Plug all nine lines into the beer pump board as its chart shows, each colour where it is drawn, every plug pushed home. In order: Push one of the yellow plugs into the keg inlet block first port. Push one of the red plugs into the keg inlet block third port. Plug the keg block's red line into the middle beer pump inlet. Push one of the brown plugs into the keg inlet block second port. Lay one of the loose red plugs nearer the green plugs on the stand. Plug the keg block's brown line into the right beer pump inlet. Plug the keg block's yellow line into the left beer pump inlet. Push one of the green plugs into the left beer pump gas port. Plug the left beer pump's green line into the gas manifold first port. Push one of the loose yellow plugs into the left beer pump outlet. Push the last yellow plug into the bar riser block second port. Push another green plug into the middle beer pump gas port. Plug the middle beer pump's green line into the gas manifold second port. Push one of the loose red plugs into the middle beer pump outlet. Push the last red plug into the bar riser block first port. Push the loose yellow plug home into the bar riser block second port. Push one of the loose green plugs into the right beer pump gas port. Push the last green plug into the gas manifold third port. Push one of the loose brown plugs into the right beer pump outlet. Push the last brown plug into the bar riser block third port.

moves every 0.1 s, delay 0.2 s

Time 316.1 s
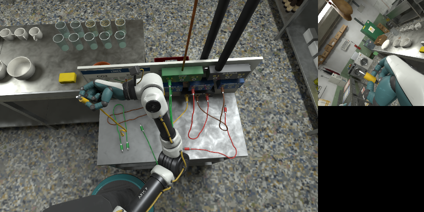C569 R439640302429502430430512571002t519535604i518560609m507546562r490543555l478542551e511695265

hold
hold
hold
hold
hold
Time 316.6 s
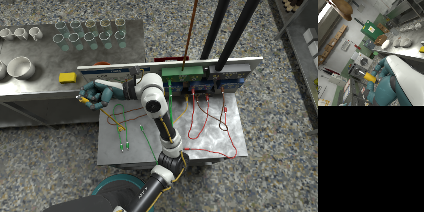C569 R439640302429502430430512571002t519535604i518560609m507546562r490543555l478542551e511695265

hold
hold
hold
hold
hold
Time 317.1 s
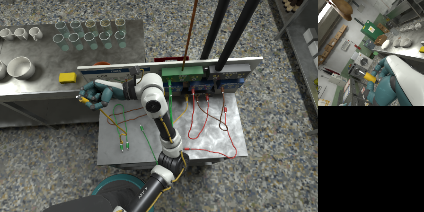C569 R439640302429502430430512571002t519535604i518560609m507546562r490543555l478542551e511695265

hold
hold
hold
hold
hold
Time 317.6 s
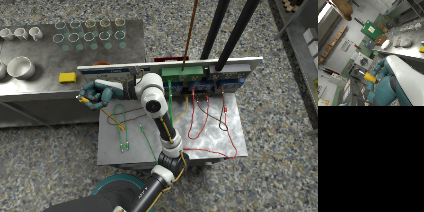C569 R439640302429502430430512571002t519535604i518560609m507546562r490543555l478542551e511695265

hold
Rt500507497i502490495
hold
hold
hold
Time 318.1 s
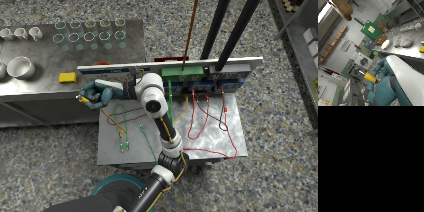C569 R439640302429502430430512571002t518535604i518560609m507546562r490543555l478542551e511695265

hold
hold
hold
hold
hold
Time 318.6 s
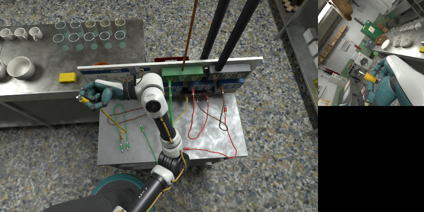C569 R439640302429502430430512571002t518535604i518560609m507546562r490543555l478542551e511695265

hold
hold
hold
hold
hold
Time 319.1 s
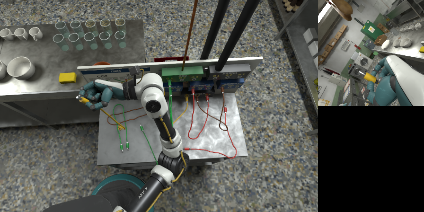C569 R439640302429502430430512571002t518535604i518560609m507546562r490543555l478542551e511695265

hold
hold
hold
hold
R500502498499500500500
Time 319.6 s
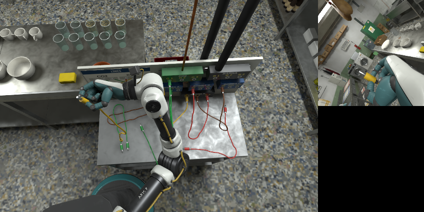C569 R439640302429502430430512571002t518535604i518560609m507546562r490543555l478542551e511695265

R500506497
R501510497498501501500
R501512496497501501500
R501513497497501501500
R501513497497501501500
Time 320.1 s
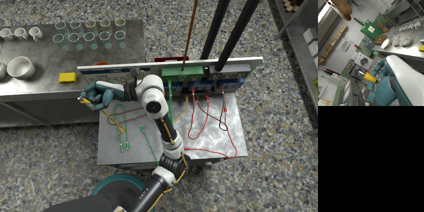C569 R439644302429500430431513571002t518535604i518560609m507546562r490543555l478542551e514696261

R501514497497501501500
R501514497497501500500
R501514497497501499500
R501513497497501499500
R501513497
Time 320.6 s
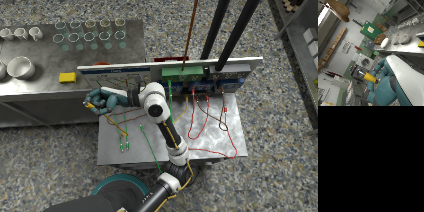C569 R441651301427496431432516571002t518536604i518560609m507546562r490543555l478542551e520696255

R501513498498500499500
R502511498498500498500
R503511499499500496500
R508516502500500492500
R515523507500500487500
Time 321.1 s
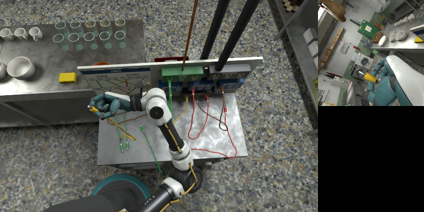C569 R442658300427494432433521571002t518536604i518560609m507546562r490543555l478542551e523696251

R525524514500500481500
R533520520501501476500t501509496i502488492
R544519523499503474500t501511495i503485491
R552521523496506473500t502513493i504484489
R558525519492510475500t502515492i504482488
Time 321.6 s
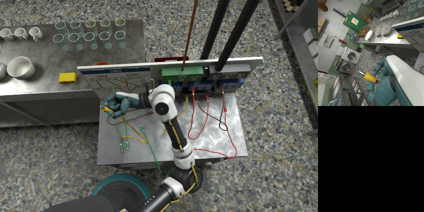C569 R453669306427515433441538572002t518536604i518560608m507546562r490543555l478542551e521695254

R560529516491514478500t503517491i505480487
R558531514491518480500t503518491i505480486
R554532513492521481500
R549530514492522481500
R546529514493523481500
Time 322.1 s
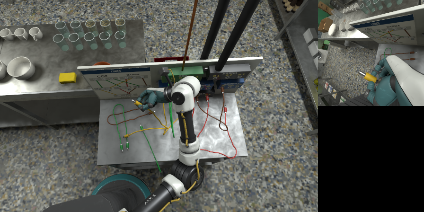C569 R481684317423534446477564573001t518536603i518559608m507546562r490543555l478542551e525690252

R544528515493523481500
R543528514494524481500
R542527514494524482500
R542526513495524482500
R540525512496525483500
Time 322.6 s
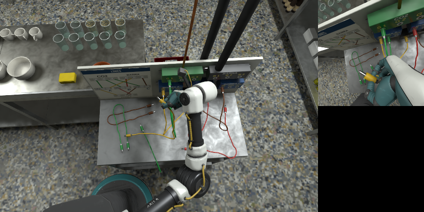C569 R504699325420553471525572565001t518536603i518559608m507546562r490543555l478542551e528689248

R538526512497525483500
R536528512498526483500
R531530513500526484500
R524536515502527485500
R516542517503527487500
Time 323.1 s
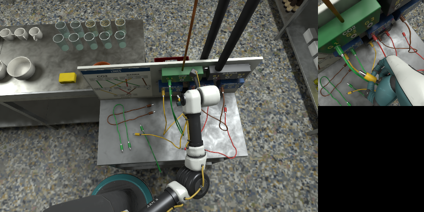C569 R524714332431573499566563541001t518536603i518559608m507546562r490543555l478542551e526694247

R504549520505526491500
R493552523508523494500
R485549523508518498500
R481542522507514500500
R481531522505509501500
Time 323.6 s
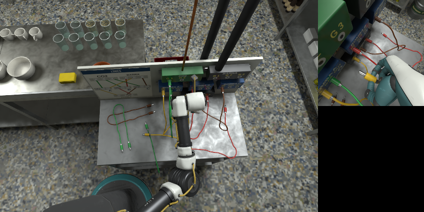C569 R529736343449581529586549513001t518536603i518559608m507546562r490543555l478542551e517710248

R482522521
R488510514
R494503506501501500500
Rt502514494i504483489
Rt502510497i503487492m500500499r499501499l500500499
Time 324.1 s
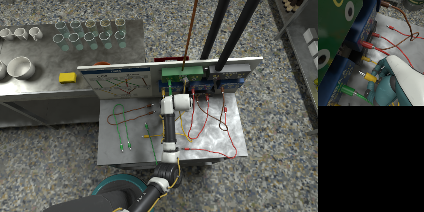C569 R522749353452579538586550506001t518536603i518559608m507546562r490543555l478542551e505717254

Rt501506499i502490495
R499498498t501506498i501490494
Rm500500501r500500501l501500500
hold
hold
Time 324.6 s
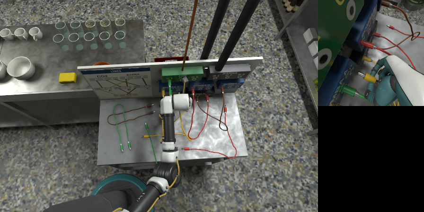C569 R522749353452578539586550506002t518535605i518559608m507546561r489544554l477542550e505717254

hold
hold
hold
hold
hold
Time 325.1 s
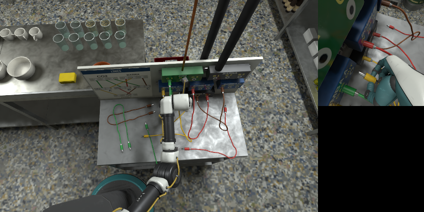C569 R522749353452578539586550506002t518535604i518559608m507546562r490544556l478542550e505717254

hold
hold
hold
hold
hold
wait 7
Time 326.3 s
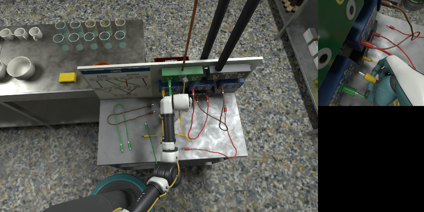C569 R522749353452578539586550506002t518535604i518559608m507546562r490544556l478542550e505717254

R498501506498498500500
R496504512496496500500
R495503511497496500500
R497500505t502510495i502489493l500500501
R499498501i502489494
R500497500500500499500t502508496i502491495
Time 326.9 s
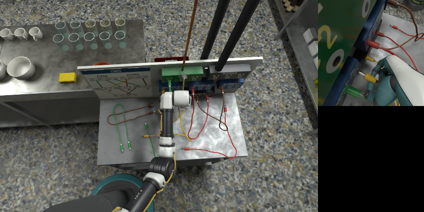C569 R521751356450580534586550508002t518535604i518559608m507546562r490544556l478542550e500715260

R499497502
R499497504
hold
hold
Rt502509496i502488493
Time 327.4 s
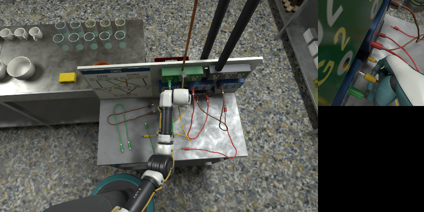C569 R521750358451580534586550508002t518535604i519559608m507546562r490544556l478542551e498714262

Rt502512495i502486492
Rt502514493i503484490
R499497499501501500500t503517491i504481488
R500495499503502500500t503518489i503479485
R500494499504504500500i504480486
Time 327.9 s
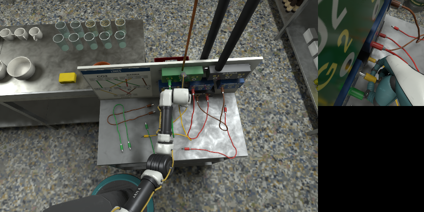C569 R521750358451580535586550507001t518536603i519559608m507546562r490544556l478542551e498714262

R501493499505505501500t504518490
R500493499504504501500t504517491
Rt503518491i506477484
hold
R500495500
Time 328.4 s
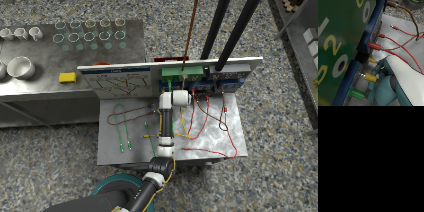C569 R522749358452577542586550505000t518537603i518559609m507546562r490544556l478542551e500716259

hold
hold
hold
Rt503519490i505477483
hold
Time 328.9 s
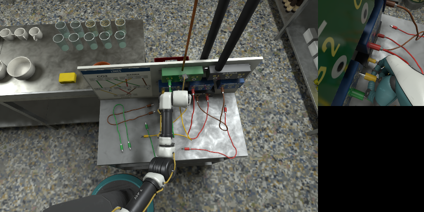C569 R522749358452577541586550505000t518538603i518557609m507546561r490544556l478542551e500716259

hold
R500494500501501499500t503520488i505477482
R500494501501503499500
R500494503501504499500
R500493506501504500500t504520488i506477481m500499501
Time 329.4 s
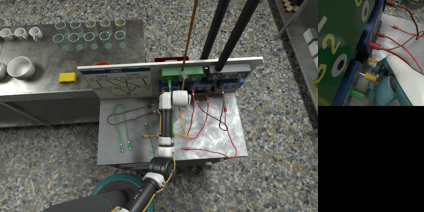C569 R521750358453578541586550504000t517539604i518556610m507546561r490544556l478542551e500716259

R500493509500504499500
R499492511500504499500
R498492513499504499500
R498491513499504500500
R498491515500503500500
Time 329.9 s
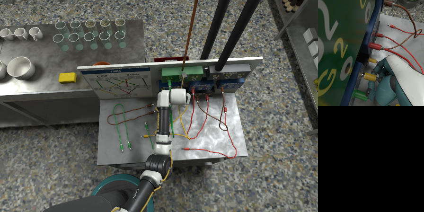C569 R521750360456579543587550498000t517539604i518555610m507546561r490544556l478542551e495715264

R498491517501502499500
R498492517501501499500t505521487i506476479
R498492513
R499493508503498500500
R500494502504497500500
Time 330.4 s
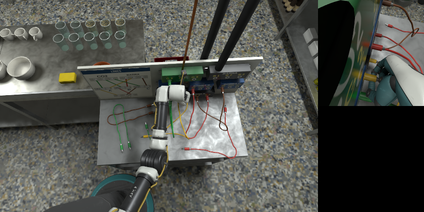C569 R521749362458580543586550492000t516539604i518555611m507547561r490544556l478542551e492711268

R500494500503497499500
R499494500502498499500
hold
hold
hold
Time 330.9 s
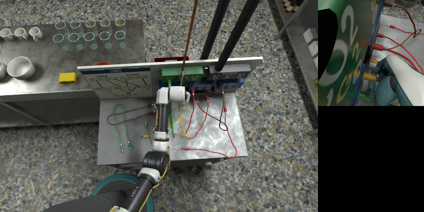C569 R521749362456579543587549497000t517539604i518555611m507546561r490544556l478542551e495714264

Rt504519489i506479481r500499501l501499501
Rt502507497i502491491m500498506r500500503l500500502
Rt501493501i500506496m500498507r501496506l501497505
Rt500489502i499510496m500497510r500498505l501498504
R500496501501500500500t501487503i500509496m499499511r500498508
Rt500493501i500505497m499500509r500500507l500500502
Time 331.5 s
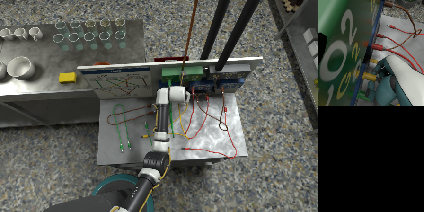C569 R521748362457579544587549497005t517534605i517564609m507543567r490540561l478540555e495714265

Rt500498500m500502507r500499506
Ri500499500m500501505r500500504l500500502
R501496496i500498501m500501504
R508486490500500501500l500500502
R516472481
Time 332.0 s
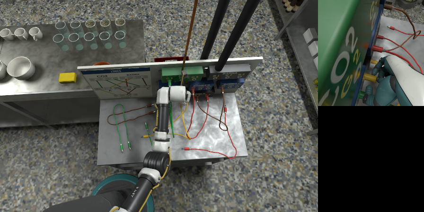C569 R522747362457579544587549498014t517527607i517568607m506543576r490540568l478540558e496714264

R522459472501500499500m500500499r500501498l501499501
R527452466501500493500m500500498r500500497
R531451463501501484500r500500498
R526450464502500475500m500500498r500500499
R513449466503496471500
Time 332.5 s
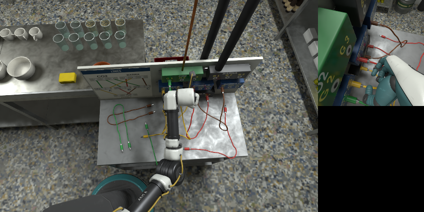C569 R533730349464582545591541497013t517527607i517567607m506544576r490540567l479539559e513710253

R490451470503490470500
R466459474502483473500
R447473480501477478500
R436485484499473483500
R432495487498471488500
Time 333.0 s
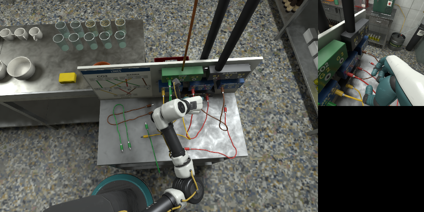C569 R528710336495588547598497517013t517527607i517567607m506544574r490540566l479539559e525705239

R430502489497471492500
R432509489496471494500
R432515488496470495500
R437521485495470496500
R440527482494471497500
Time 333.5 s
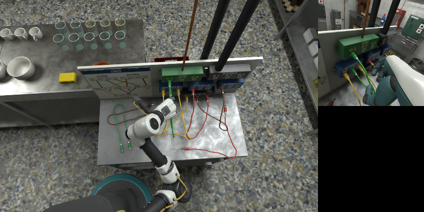C569 R496712329488592538578485561013t517527607i517567607m506544574r490540566l479539559e511723239

R444532479493472498500
R447537476492473498500
R451541472492474499500
R455542470492476500500
R460542467492478501500
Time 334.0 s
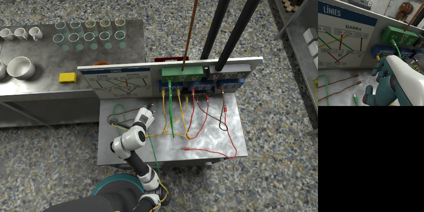C569 R469729317478596519541491591013t517527607i517567607m506544574r490540566l479539559e491740231

R464540466492480501500
R470537467492482502500
R475532469493485502500
R480527472495488502500
R483523475496490502500
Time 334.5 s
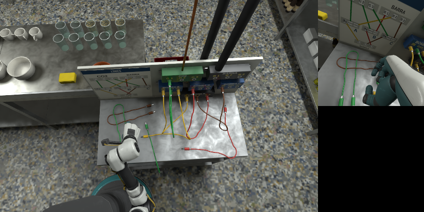C569 R453748301473596499510504599013t517527607i517567607m506544574r490540566l479539559e479748214

R487516482497493502500
hold
hold
hold
R499499500
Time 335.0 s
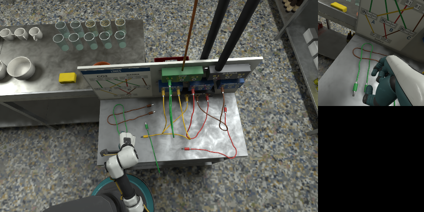C569 R449755293471596492500508600013t517527607i518567607m506544574r490540566l479539559e476749205

hold
B500498500
B498492500
B496483500
B494473501
B493466501
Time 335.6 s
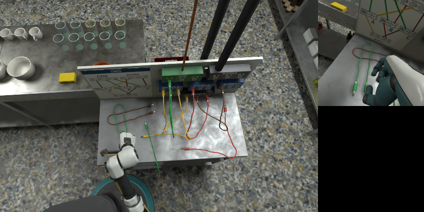C569 R450755293472596492500508600013t517527607i517567607m506544574r490540566l479539559e480748205

B492461501
B492459500
B492459500
B492462501
B493467501
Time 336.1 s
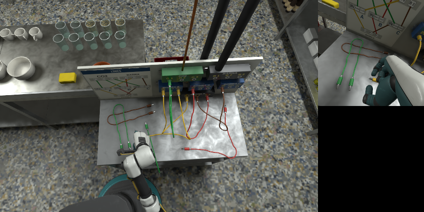C569 R471755294471595492500508600013t517527607i517567607m506544574r490540566l479539559e501748206

B494473501
B496482500
B498490500
hold
hold
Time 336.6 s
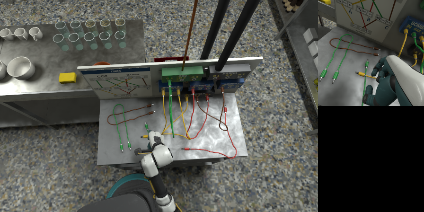C569 R485755294471595492499508600013t517527607i517567607m506544574r490540566l479539559e511749207

hold
hold
hold
hold
hold
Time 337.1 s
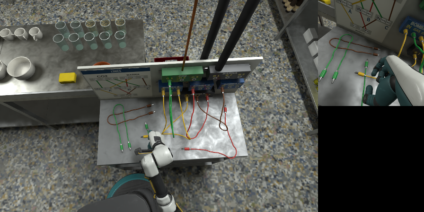C569 R484755294472596492499508600013t517527607i518567607m506544574r490540566l479539559e513749207

hold
R492505507500495503500
R486512513499489507500
R476522513498486512500
R469528509498486516500
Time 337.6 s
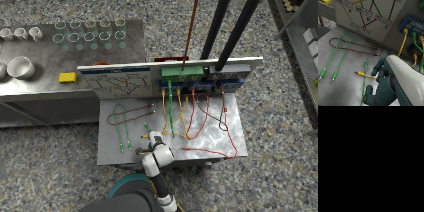C569 R483757296470595491495508600013t517527607i517567607m506544574r490540566l479539559e516748209

R469532509500491516500
R480530512502497513500
R503522519504502507500
R525514526505504501500
R533514526505505498500
